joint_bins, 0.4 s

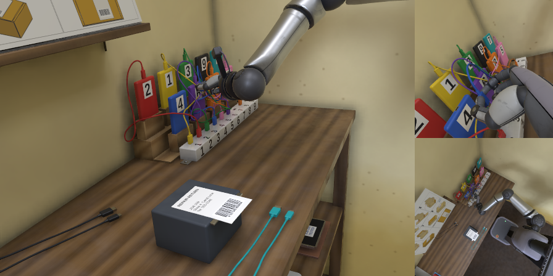R joints 90 22 54 90 19 93 31, 630 -125 175, 97 4 -26, 2 -100 -5, 0, tips 15 30 89, 15 49 92, 5 38 53, -9 36 47. Torso joints 826. Base. Camera 160 702 419, 45 -81 -38, -89 -45 -8

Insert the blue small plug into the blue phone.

112 98 128 69 118 134 142 0 128 128 128 128 128 128 128 128 128 128 128 128 128 128 128 128
